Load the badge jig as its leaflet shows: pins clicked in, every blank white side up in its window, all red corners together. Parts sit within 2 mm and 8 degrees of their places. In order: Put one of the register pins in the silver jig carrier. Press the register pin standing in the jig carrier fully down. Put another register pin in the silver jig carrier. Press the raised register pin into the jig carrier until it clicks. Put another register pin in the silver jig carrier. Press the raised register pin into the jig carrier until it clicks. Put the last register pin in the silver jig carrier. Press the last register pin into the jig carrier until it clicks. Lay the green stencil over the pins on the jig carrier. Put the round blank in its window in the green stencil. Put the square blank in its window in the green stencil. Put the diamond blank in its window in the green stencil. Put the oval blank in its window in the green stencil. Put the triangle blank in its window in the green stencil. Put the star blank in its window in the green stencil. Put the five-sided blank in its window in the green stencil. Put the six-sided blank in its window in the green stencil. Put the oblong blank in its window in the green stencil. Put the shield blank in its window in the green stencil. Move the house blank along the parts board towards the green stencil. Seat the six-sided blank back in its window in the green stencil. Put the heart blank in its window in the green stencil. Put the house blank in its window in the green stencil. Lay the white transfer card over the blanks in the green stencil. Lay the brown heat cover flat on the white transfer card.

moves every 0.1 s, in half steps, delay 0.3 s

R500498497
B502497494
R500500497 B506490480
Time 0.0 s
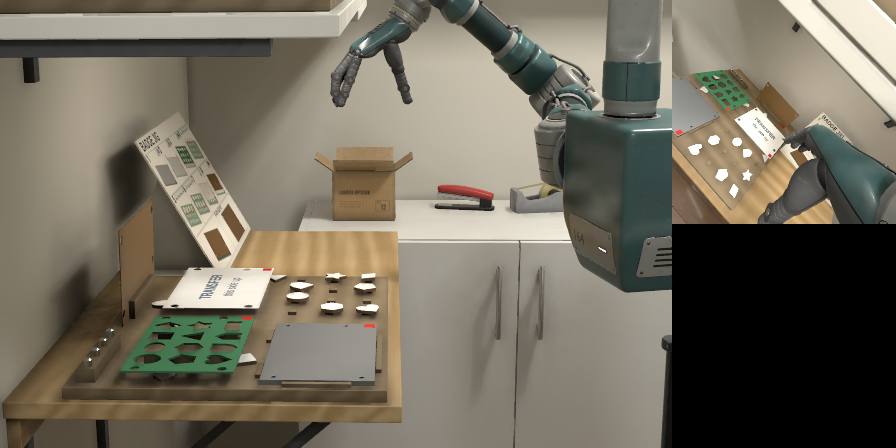C514 R516561727499600500402499480096t515488623i521606624m504606625r487607622l472604602e602564743

B510481462
B514473447
B516469440
B516470442
B513476452
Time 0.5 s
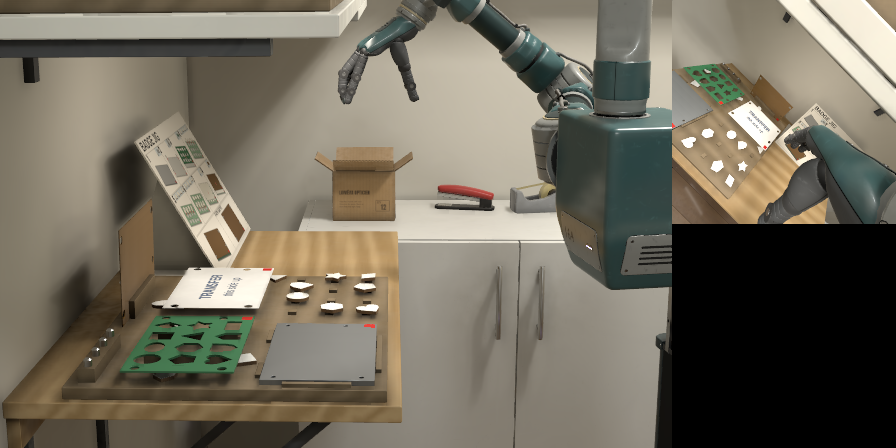C514 R521561738499600501401500487096t515488623i521606624m504606625r487607622l472604602e605564747

B508484469
B503494487
hold
hold
hold
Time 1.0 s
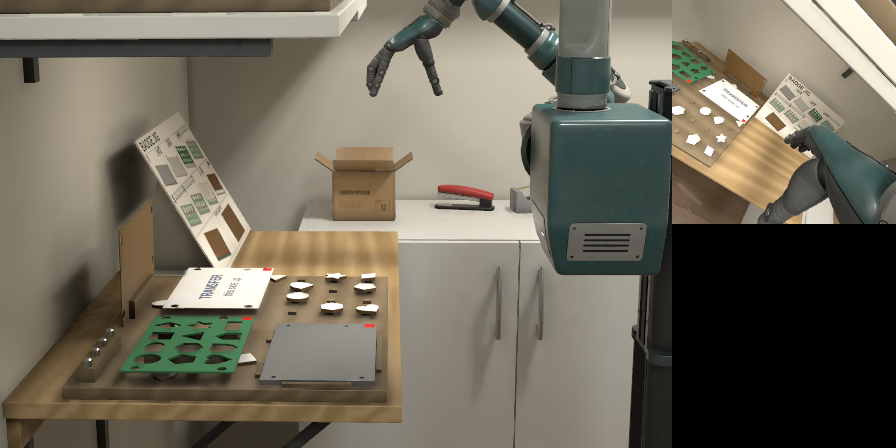C514 R533561764499600500400499505096t515488623i521606624m504606625r487607622l472604602e619564758

hold
hold
hold
hold
hold
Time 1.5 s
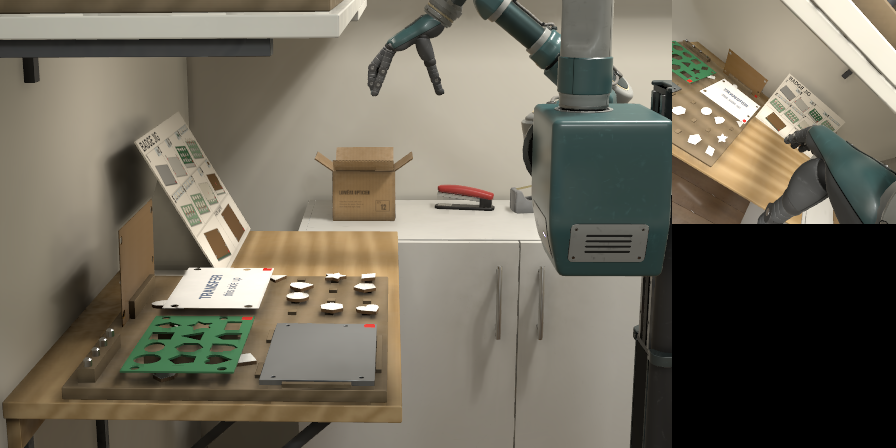C514 R533561763499600500400499504096t515488623i521606624m504606625r487607622l472604602e620564758

R500494497
R500482497e501482499
R499468499e500468500
R500466497e504466499
R500480497e504480499
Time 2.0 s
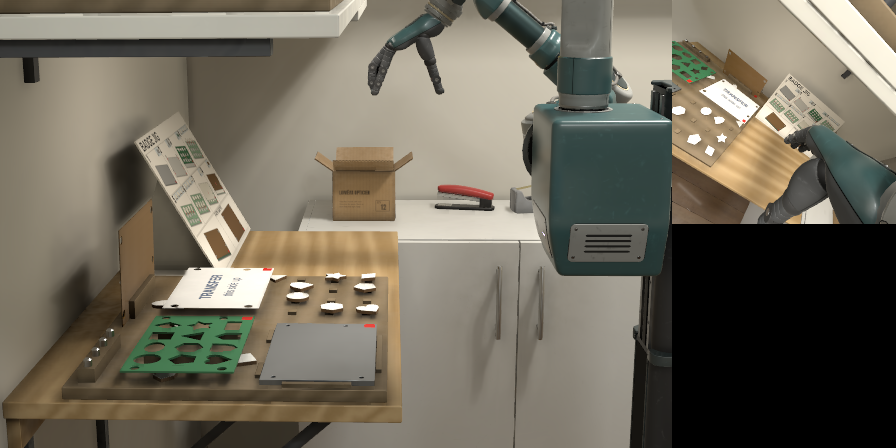C514 R533560763499600500400499504096t515488623i521606624m504606625r487607622l472604602e619564758

hold
hold
hold
hold
hold
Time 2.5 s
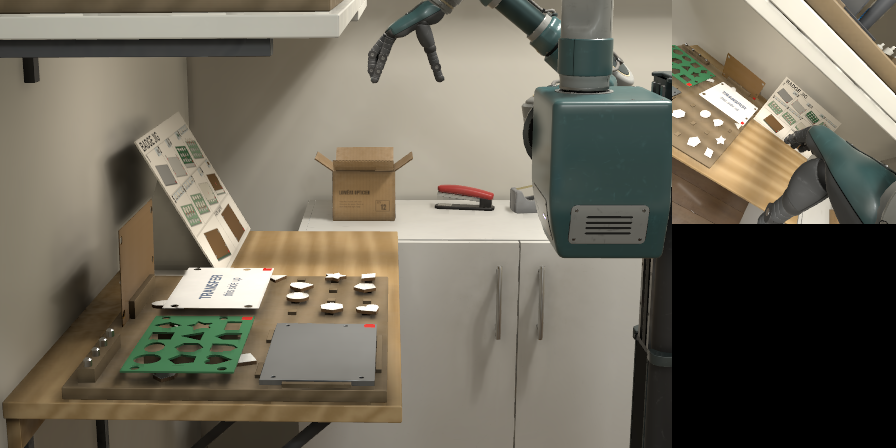C514 R533555763499600500400499504096t515488623i521606624m504606625r487607622l472604602e620558758

Rm500498500
Ri498500500m500481499r500489501l500498501
Ri496500500m500456485r500458494l502476507
Ri495500500m502444462r502436467l506446496
Rm502457456r503447447l507438468
Ri498500500m502481467r502475452l504460454
Rm501495486l502487464
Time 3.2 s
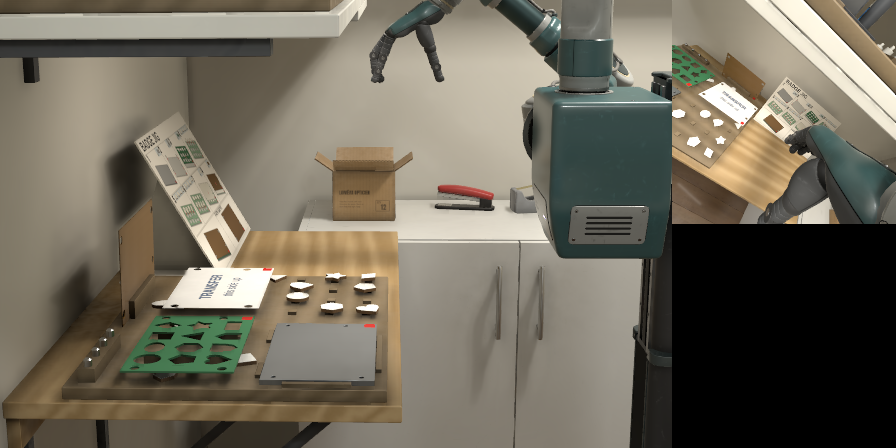C514 R533555763499600500400499504093t515488623i519606624m504586623r487592623l472599605e620558758

Rm500498493
Ri499499500m500500495r500500498l501501494
R496504490t500506501i499494501
R491514481t500511501i500489501
R483530464t500512501i500486499
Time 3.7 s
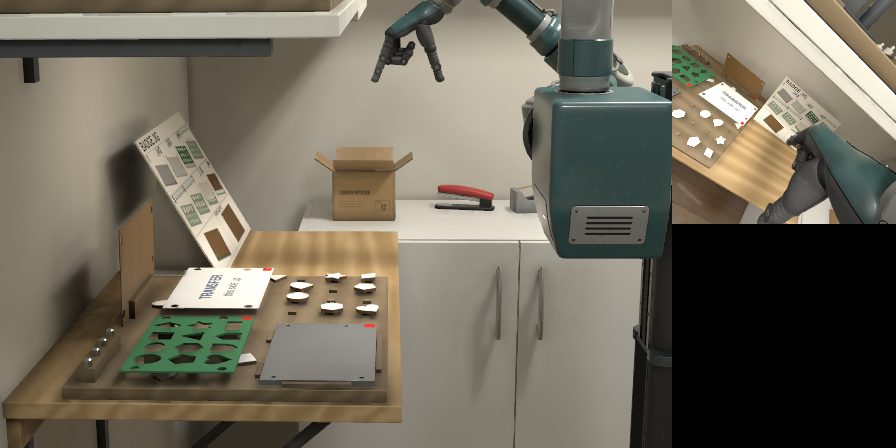C514 R533555763499600500400499504072t515488623i516605624m506543578r490540567l478539564e620558758

R476546446t500511499i500487493
R466562429t500510494i500487486
R458574417t500512486i501488484
R454580410t500511484i501489489
R455582408t501510488i502490496
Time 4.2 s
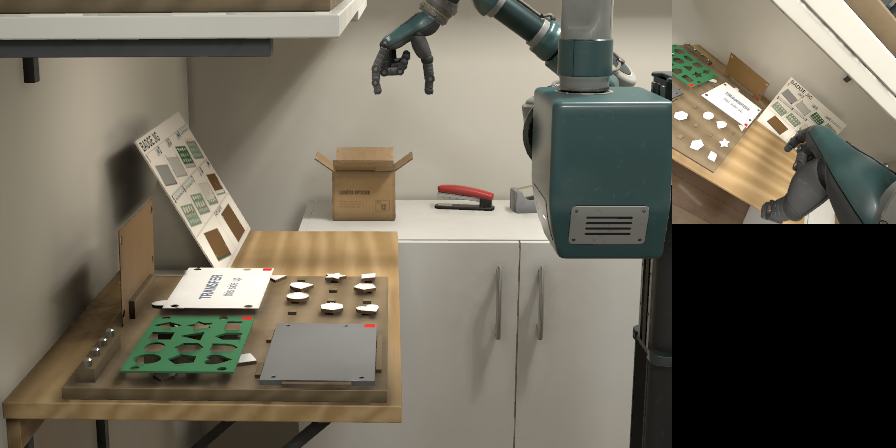C514 R530561757499600501400499504051t515501624i515589623m506544574r490540566l479539560e621559758

R455582408t501511494i501490500
R454580410t501511498i500495500
R451576410t501510499i500495500
R448570407t500500499i501497498r500500499l500500499
R441560405t500503498i501492496m500500498r500500498l500500497
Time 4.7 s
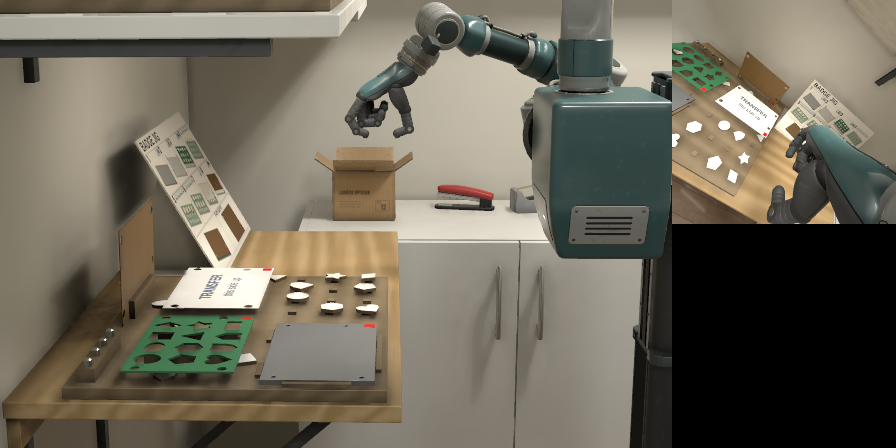C514 R518582734500600501400500504024t516518607i517571608m506544574r490540566l479539560e616558760

R433550404t500498500i500498500m500500501r500501500l500500499
R426540403t501502500m500500501
R422534401t501503501r500500501e334566477
R423532400t500502499i500497499e345556459
R423528400t500508497i501491496m500500497r500500497l501500498e358548444
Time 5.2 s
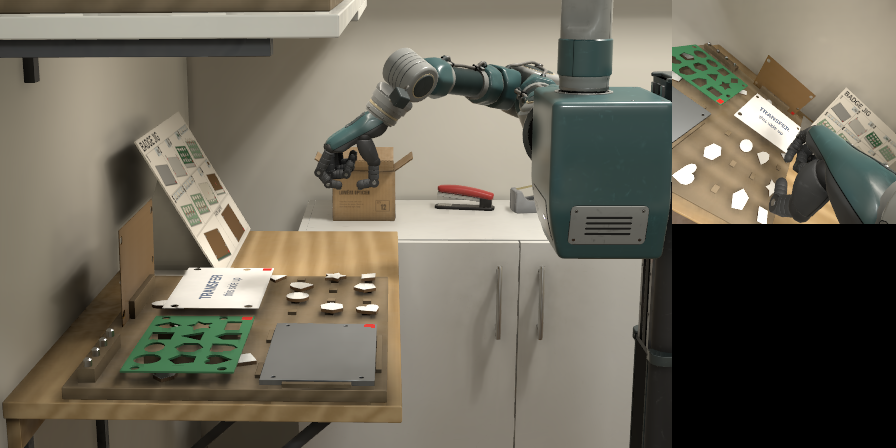C514 R503600710500600500400500504012t517526606i518563606m506544573r490540565l478539558e585566766

R426530400t500501500i500499500m501500500r500501500l501500500e373544434
R424532401t500501501i499503501m500500501r500500501l500500501e388538429
R423532402t500498502i499505502
R422532404
R417530411
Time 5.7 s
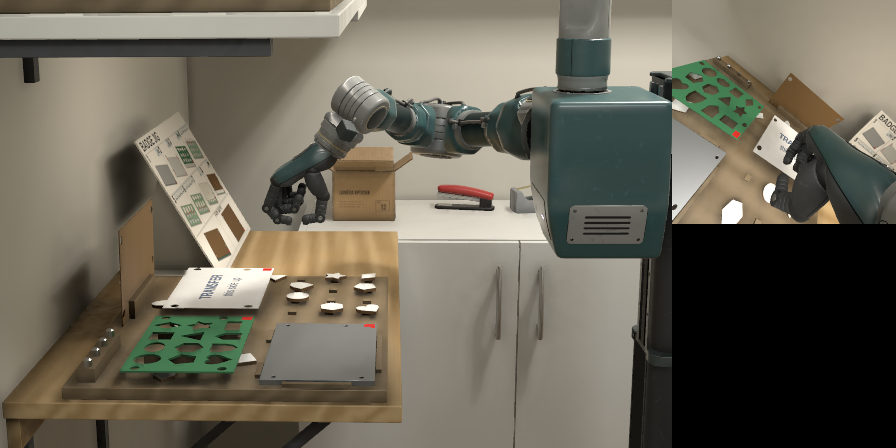C514 R481609684500600500400500504005t517531605i518559606m506544572r490540565l479539558e544581753

R412530420
R403530431
R394530445e450506421
R388530453e456496424
R383528457
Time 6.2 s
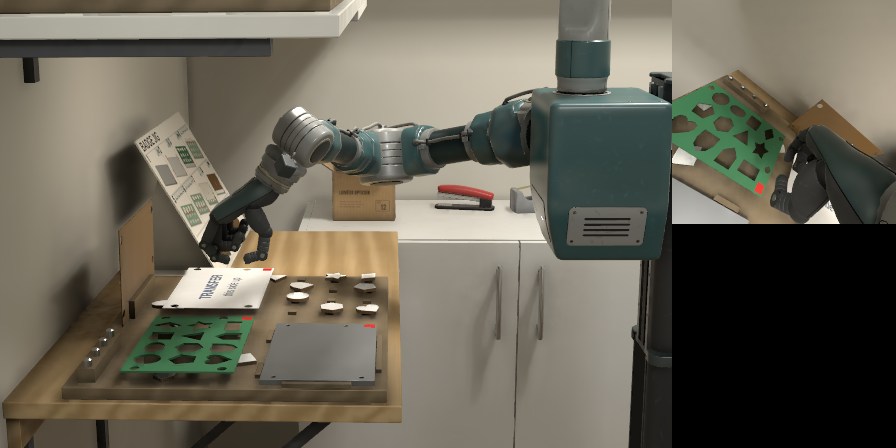C514 R459618660501600500400500504010t517529607i518564608m506544574r490540567l478539560e520588731

R389530460
R398532465
R419534473
R441532483
R468524491
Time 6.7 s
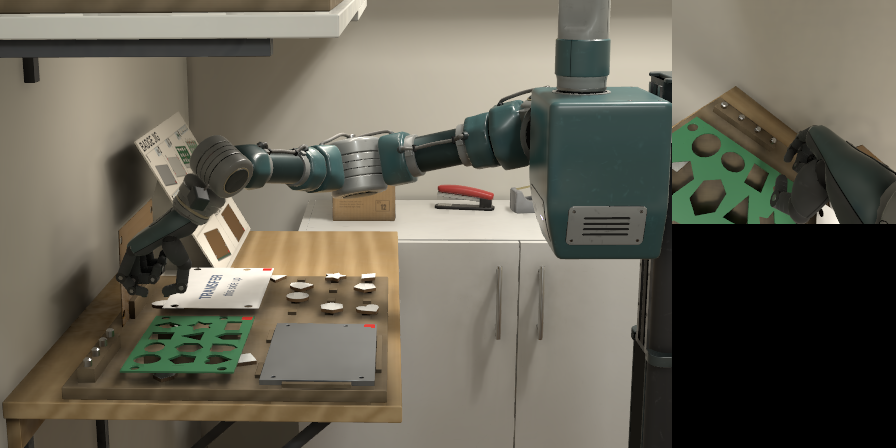C514 R429626647501600501400501504010t517529607i518564608m506544574r490540567l478539560e508588708

R487518498
R499510501
hold
hold
R501500499
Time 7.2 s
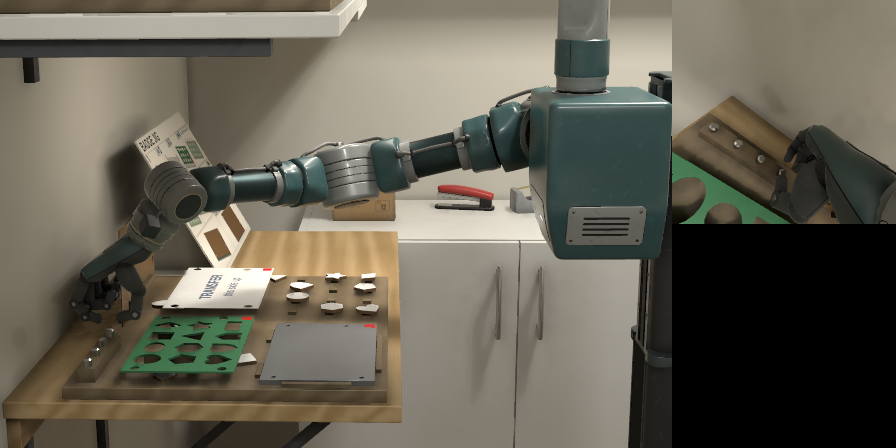C514 R415634642500600500400500504010t517529607i518564608m506544574r490540567l478539560e505589694

hold
hold
hold
hold
hold
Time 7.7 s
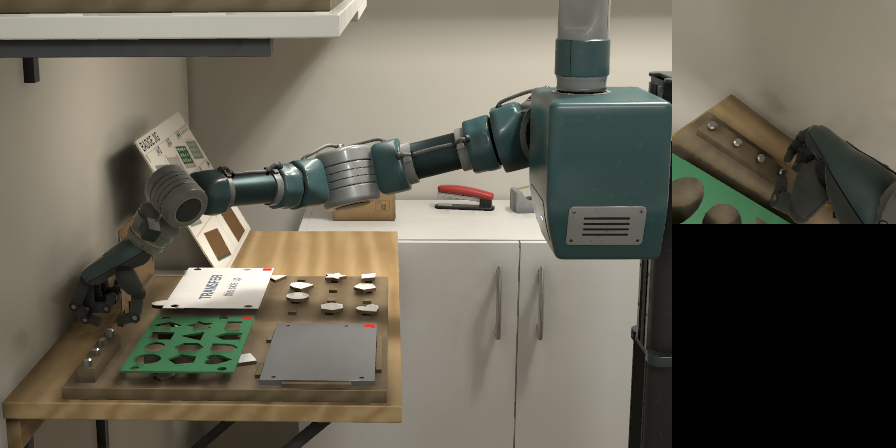C514 R415635642500600500400500504010t517529607i518564608m506544574r490540567l478539560e505590694

R504496496
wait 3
R501504504
R498510507
R498514507
R500516503
R503514500
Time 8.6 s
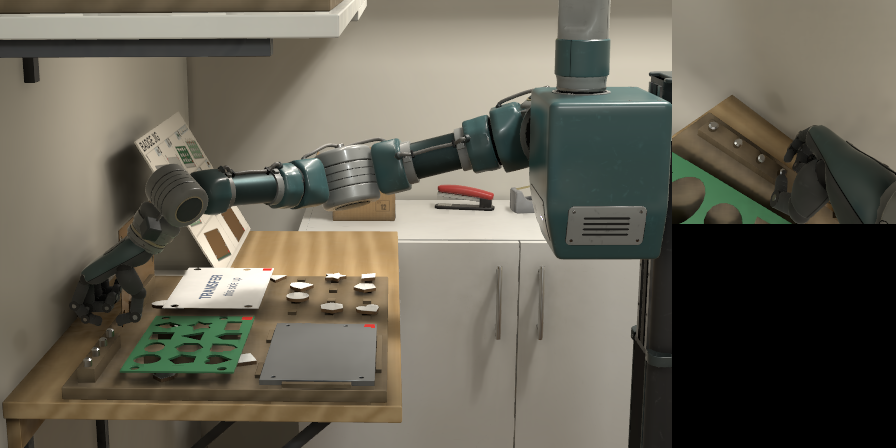C514 R415634642500600500400500504010t517529607i518564608m506544574r490540567l478539560e505590694

R504510499
hold
R501500499500502500500
hold
hold
